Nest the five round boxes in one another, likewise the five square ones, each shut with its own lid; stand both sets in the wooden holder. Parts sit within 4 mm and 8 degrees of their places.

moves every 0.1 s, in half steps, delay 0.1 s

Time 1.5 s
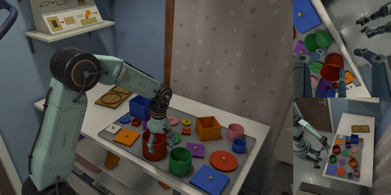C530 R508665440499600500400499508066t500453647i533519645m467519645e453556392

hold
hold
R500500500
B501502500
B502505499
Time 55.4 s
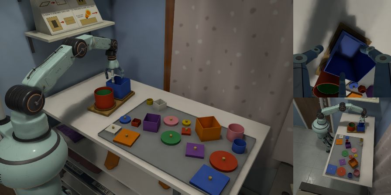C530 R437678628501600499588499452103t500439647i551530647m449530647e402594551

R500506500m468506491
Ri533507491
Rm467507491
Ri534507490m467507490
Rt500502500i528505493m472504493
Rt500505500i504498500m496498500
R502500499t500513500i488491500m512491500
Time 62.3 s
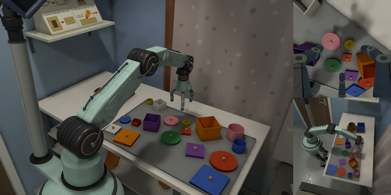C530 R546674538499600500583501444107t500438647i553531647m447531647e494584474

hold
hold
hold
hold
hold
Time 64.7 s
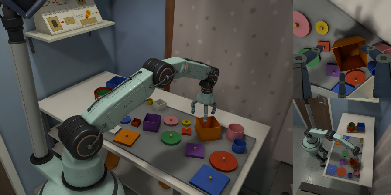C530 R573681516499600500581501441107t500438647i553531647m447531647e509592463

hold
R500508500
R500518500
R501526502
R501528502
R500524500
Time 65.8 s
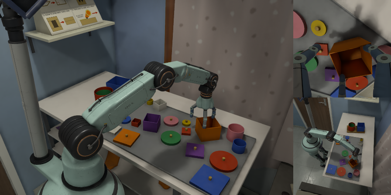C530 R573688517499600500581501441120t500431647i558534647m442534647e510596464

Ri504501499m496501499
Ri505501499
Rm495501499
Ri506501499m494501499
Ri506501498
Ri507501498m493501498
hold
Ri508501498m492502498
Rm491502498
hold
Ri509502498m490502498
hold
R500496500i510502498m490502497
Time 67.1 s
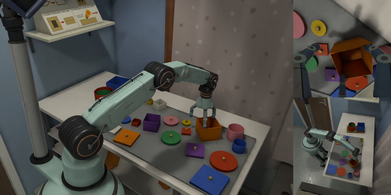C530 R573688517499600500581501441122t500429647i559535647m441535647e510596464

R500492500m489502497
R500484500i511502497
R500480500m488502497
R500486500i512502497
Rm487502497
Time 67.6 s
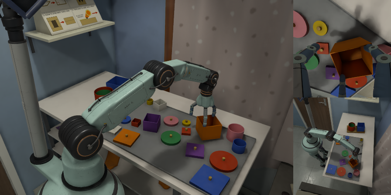C530 R573685517499600501581501441123t500429647i559535647m441535647e509594464

Rm487502496
Ri513502496m486502496
R500498500
R498488501i514503496m485503496
R498476501500498500500
R493462503501490502500i515503496
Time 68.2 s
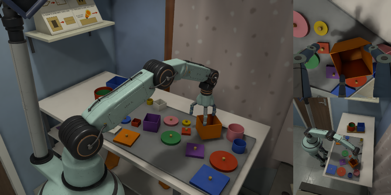C530 R573683517499600501581501442123t500429647i559535647m441535647e509594464

R490452507501480502500i516503496m485503496
R487450510500474500500m484503495
R486452513500470500500i517503495
R486456513500472500500m483503495
R485456511500476500500
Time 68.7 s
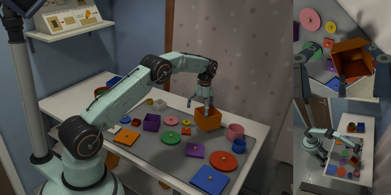C530 R570671519498600501592502461123t500429647i559535647m441535647e506588464

R488464508500484500500i518503495
R491476504500492500500i518503494m482504494
R495486503i519503494
Rm481504494
hold
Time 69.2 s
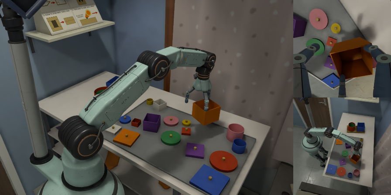C530 R567663521498600501595502470123t500429647i559535647m441535647e504584464

Ri520504493
Rm480504494
Ri521504493 B500502500
Rm479504493 B500504500
Ri522504493 B500507500
Rm479504493 B500509500
Ri523504493m478504493 B500512500
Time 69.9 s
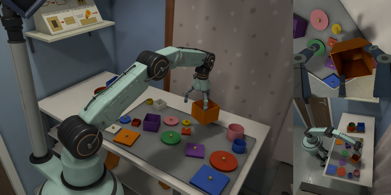C530 R566664522498600501595502470123t500429647i559535647m441535647e503584465

B500514500
Ri524504492 B499517500
Rm477505492 B499519500
Ri524504492 B500522500
Rm476505492 B500524501
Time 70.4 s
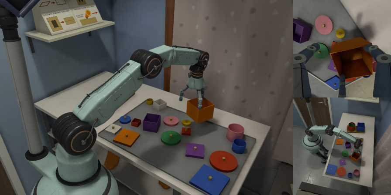C530 R559664527498600501595502470123t500429647i559535647m441535647e496584469

Ri525504491 B499526501
Rm475505491 B499529500
Ri526505491 B500530500
B500532500
Rm474505491 B499533500
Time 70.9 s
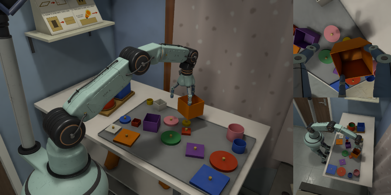C530 R547664536498600501595502470123t500429647i559535647m441535647e484584478

Ri527505490 B499534500
Rm473505490 B499535501
Ri528505490 B500536501
Rm473506490 B500538500
R499500503i528505489 B499539500
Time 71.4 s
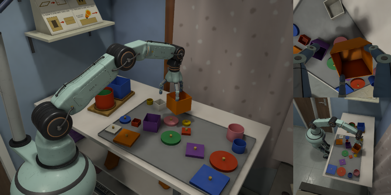C530 R533664546498600501596502470123t500429647i559535647m441535647e469584490

Ri529505489m472506489 B499539500
Rm471506489 B499539500
B499539500
Ri530505489 B499540501
Ri530505488m470506488 B500540501
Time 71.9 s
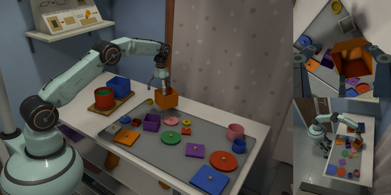C530 R514664560498600501596502470123t500429647i559535647m441535647e451584503

B500538500
Ri531505488 B499538500
Rm469506488 B499537500
Ri532506487m469506487 B499537501
Rm468506487 B499536501
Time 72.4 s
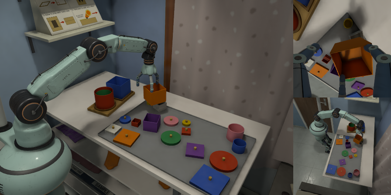C530 R499664572498600501596502471123t500429647i559535647m441535647e434584516

B499535500
B500533500
Ri533506486m467507486 B500531500
B500528500
Ri534506486 B499527500
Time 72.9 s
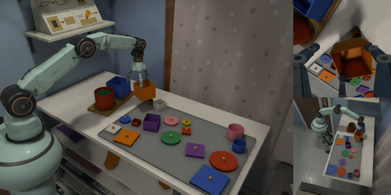C530 R482664585498600501596502471123t500429647i559535647m441535647e419584527

Rm466507486 B499525500
Ri534506485m466507485 B499524500
Rm465507485 B500521501
Ri535507485 B500518501
B500516500
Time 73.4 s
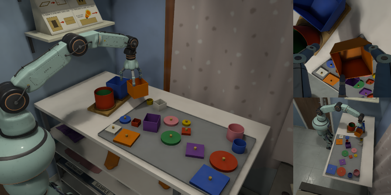C530 R470664593498600501596502471123t500429647i559535647m441535647e408584535

Ri536507484m464507484 B500513500
B500510500
Rm464508484 B500508500
Ri537507484m463508484 B500506500
Rm463508483
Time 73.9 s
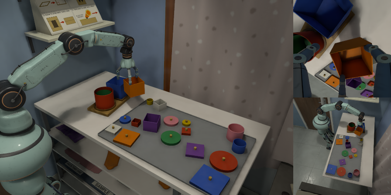C530 R465664597498600501596502471123t500429647i559535647m441535647e403584539

Ri537507483
Ri538507483m462508483
hold
Rm462508482
Ri539508482m461508482
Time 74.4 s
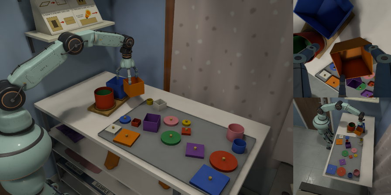C530 R465664597498600501596502471123t500429647i559535647m441535647e402584539

hold
Rm461508481
Rm460508481
Ri540508481
hold
R498492501m459509480
R495482503i541508480
R484464508500492500500
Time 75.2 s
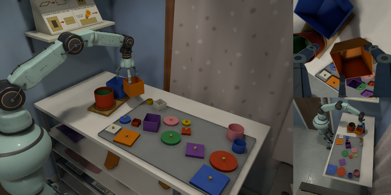C530 R465663597498600501596502471123t500429647i559535647m441535647e402584539

R469448514500482500500m458509479
R458448524500474500500
R453464533500470500500
R453480542500468500500i542509480
R454492544500468500500m457509479
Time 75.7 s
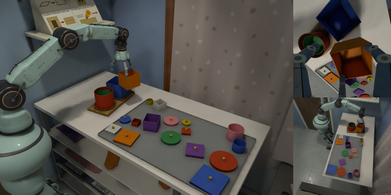C530 R456652603498600501599502489123t500429647i559535647m441535647e396578540

R453498546500468500500
R453500546501468502500i542508479m457509478
R451502547501470502500m457509478
R449506551500472500500i543509478
R453506542500478500500m456509478
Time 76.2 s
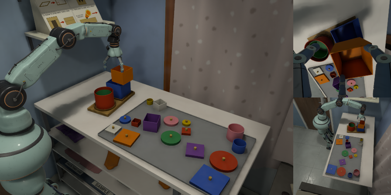C530 R443651615497600501598503519123t500429647i559535647m441535647e391580547

R467504529500488500500m456509477
R483502515i544509477
hold
hold
hold
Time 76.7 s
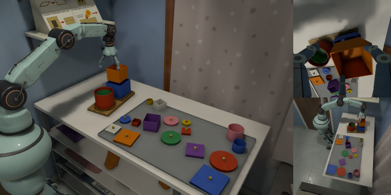C530 R435653622497600500596503529123t500429647i559535647m441535647e388582551

hold
hold
R502498499
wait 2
R500502500i545509477
R500510500
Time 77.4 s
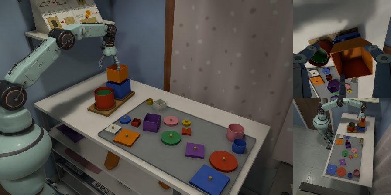C530 R436653622497600500596503529123t500429647i559535647m441535647e388582550

R500520500
R500528500m455508477
R500536500
R500546500
R500556500i545508477
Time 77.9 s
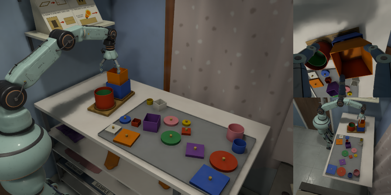C530 R436660622497600500596503529123t500429647i559535647m441535647e388583551

R500562500
R500562500
R500558500
R500556500500498500500
R500544500
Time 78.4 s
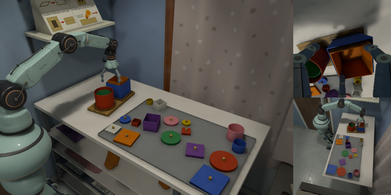C530 R435677622497600500596503529123t500429647i559535647m441534647e390588553

R500530500
R500512500
R500502500
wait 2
R502500499
R503502501500502500500
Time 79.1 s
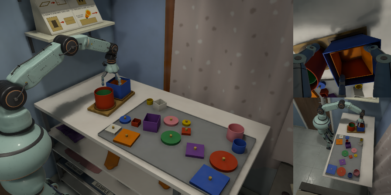C530 R435682622497600500595503530123t500429647i559535647m441534647e390591554

R503504501i545508476
R500506500
hold
hold
hold
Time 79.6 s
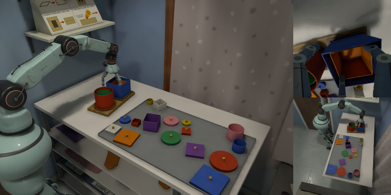C530 R436683622497600500596503529122t500429647i559534647m440534647e391592554

R500502500500500500500
Rt500502500i525504491m475504491
Rt500506501i501498500m498498500
Rt500512501i488492501m512492501
Rt500517501i478487501m522487501
hold
R503498501t500491499i509507499m491506499
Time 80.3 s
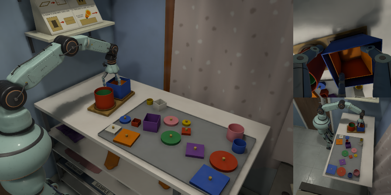C530 R436684622497600500596503529098t500441648i549527648m450527648e390592554

R505498502t500486498
R505496502t500487498m485509498
R502494499t500496499
Rt500501500
R500498500
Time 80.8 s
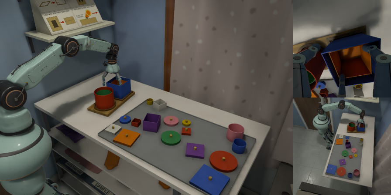C530 R437683622497600500596503529118t500431646i557533647m443533647e391593554

hold
hold
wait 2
R500486500
R500472500
R500456500
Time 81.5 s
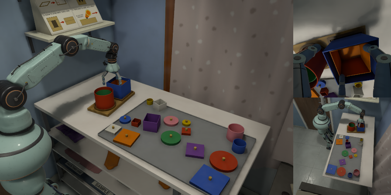C530 R437681622497600500596503529118t500432646i558534647m442533647e391592554

R500446500
R504440498501508502500
R508440494501516502500
R513448490504524503500
R516454486504530503500t500507500i496497499m505497500
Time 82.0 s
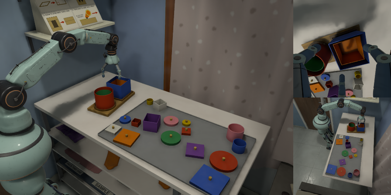C530 R438665621496600501598503521118t500432646i558534647m442533647e390587552

R517458483504532503500t500514500i491494499m511494500
R517460485505532502500i490494500m511494500
R518460487505532502500i489494500m511494500
R518462487504528503500t500503500i489494500m511494500
R517466490504518503500t500503500i489494500m511494500
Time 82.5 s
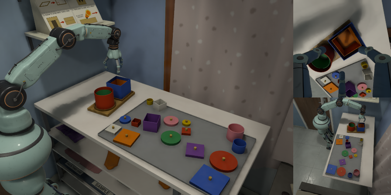C530 R443654618495600507599505491090t500446646i546526646m455526647e391580547

R514476491501508502500t500506500i490494500m510494500
R509488496500504500500t500508500i490494500m510494500
Rt500512500i490494500m510494500
Rt500512500i490494500m511494500
Rt500512500i490494500m511494500
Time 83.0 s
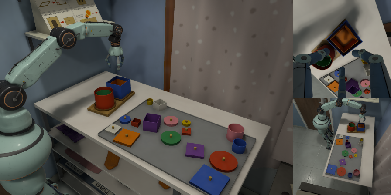C530 R445649616495600508599506484058t500458646i530518647m470517647e392579545

Rt500512500i490494500m511494500
Rt500512500i490494500m511494500
Rt500512500i494496500m505497500
Rt500512500i495497500m504497500
Rt500502499i496498498m504497498
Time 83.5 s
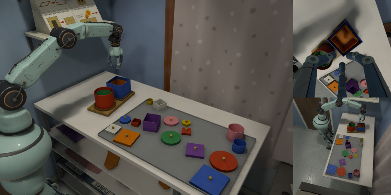C530 R445650616495600508599506485026t500477646i517510647m484510647e392579545

Rt500508496i485492493m515491493
Rt500503499i496498498m504498498
Rt500511496i490494494m510494494
Rt500496503i506503504m493504504
Rt500498501i502501502m498502502 B500497500
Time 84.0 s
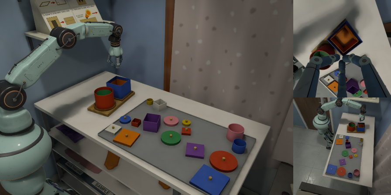C530 R445650616495600508599506485003t500487643i507504642m494503642e392579545

Rt500504498i493496497m506497497 B500493500
R502500499t500500501i504502502m496503502 B500489500
B500485500
B500482500
Rt500499501 B500478500
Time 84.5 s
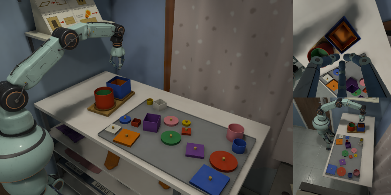C530 R449650613495600508599506485013t500484646i513507646m488507646e396579542

B500474500
B500471500
Ri500501500 B500469500
B501467500
B501466500
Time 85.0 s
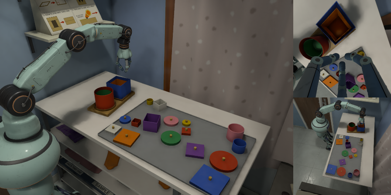C530 R460650605495600508599506485016t500484647i514508647m486508647e407579533

B500464500
B500463500
B500462500
B500463500
B500463500
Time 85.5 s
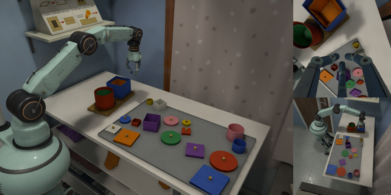C530 R478650592495600508599506485017t500483647i514508647m486508647e423579522

B500464500
B500465500
B501466500
B501468500
B500471500
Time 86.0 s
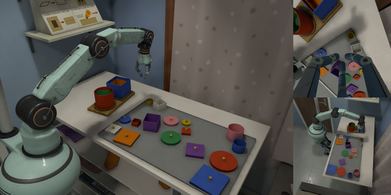C530 R493649580495600508599506485017t500483647i514508647m486508647e439579510

B500475500
B500478500
B500481500
B500485500
B500489500
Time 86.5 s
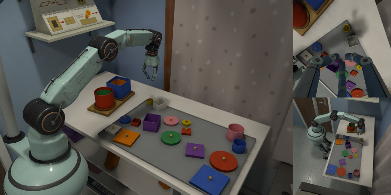C530 R503650572495600508599506485017t500483647i514508647m486508647e450579502

B500493500
B500497500
hold
hold
R510506493
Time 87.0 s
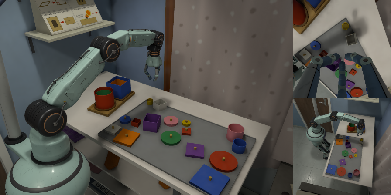C530 R505650571495600508599506485017t500483647i514508647m486508647e453579500

R523516483500502500500
R540534472503510501500
R555550461503518501500
R562558458503526501500
R562560458504532500500
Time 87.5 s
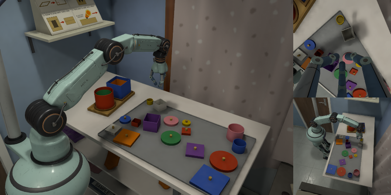C530 R515658564495599510597507475017t500483647i514508647m486508647e457581497

R557558460506534499500
R554554464506534499500
R550554466506534499500
R551554467506534499500
R551552467506534499500
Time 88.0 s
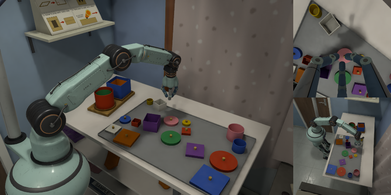C530 R530674554499599516584510446017t500483647i514508647m486508647e465586492

R553552467505534497500
R556554463505534497500
R559558461505534497500
R560558459503530496500
R557554460503524496500
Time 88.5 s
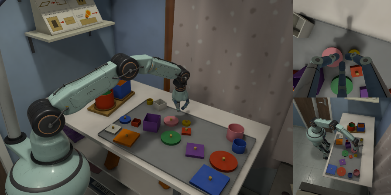C530 R546689544506598520562512422017t500483647i514508647m486508647e473595487

R541540470504514498500
R527526478
R514512491
hold
hold
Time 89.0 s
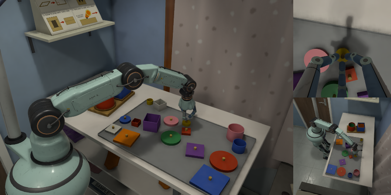C530 R554697538508597521555513417017t500483647i514508647m486508647e479605484

hold
R499508498499500498500
R499518498
R500524500
R500526500
R500524500
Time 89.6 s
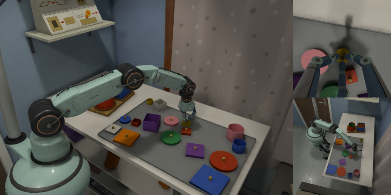C530 R554700537509597520555512417017t500483647i514508647m486508647e479606484

R500518500
R500508500
R500506500m498501501
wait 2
Rt500505500i496497500m502499501
hold
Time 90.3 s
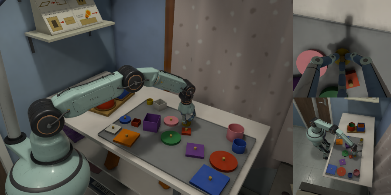C530 R554704537509597520555512417015t500483647i514508647m488507646e479608485

Rt500505500i496497500m500500501
Rt500502499i496499498m501500500
Rt500507496i490495494m507496496
Rt500511493i485492490m513493492
Rt500513493i483491489m514492491
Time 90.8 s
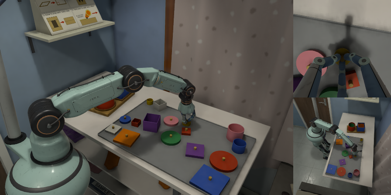C530 R554704537509597520555512417009t500488646i512507647m490506645e479608485

Rt500512494i484491490
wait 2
R500488500
R495474504
R480462523
R460458543
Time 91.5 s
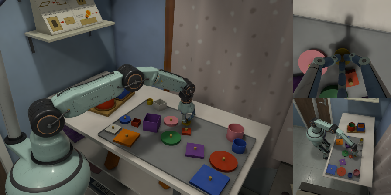C530 R554702538509597520555512417008t500488646i511506646m490505645e479606485

R443456562
R433458569
R429462571
R427466571
R423472571
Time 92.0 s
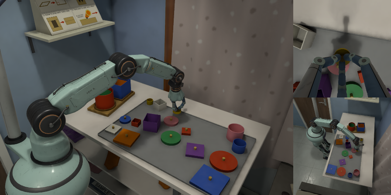C530 R539690554510597520555512417008t500488646i511506646m490505645e470594492

R423476571
R423482571500500500500
R420488570
R418498571
R422506570
